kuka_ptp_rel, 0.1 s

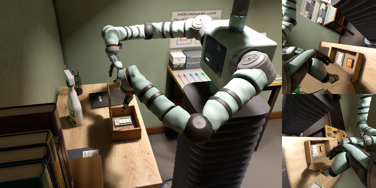R joints 65 48 -49 87 -109 95 72, 502 -132 216, 34 0 -94, -48 86 -17, 36, tips 13 16 104, 18 64 105, 4 65 105. L joints 56 39 -44 97 110 -91 -32, 469 69 185, 33 1 -94, 33 94 13, 42, tips 13 -12 105, 18 -67 106, 3 -66 105. Torso joints 424. Base. Camera 549 881 773, -15 -83 -54, -99 17 1

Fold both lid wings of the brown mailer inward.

R: PTP_REL {A1 1.70, A2 -1.67, A3 -1.83, A4 -3.51, A5 0.28, A6 1.15, A7 -4.33}
R: GRIP(41.2)
L: PTP_REL {A1 2.03, A2 -0.14, A3 -0.30, A4 -3.48, A5 3.84, A6 -3.44, A7 -4.02}
L: GRIP(42.6)
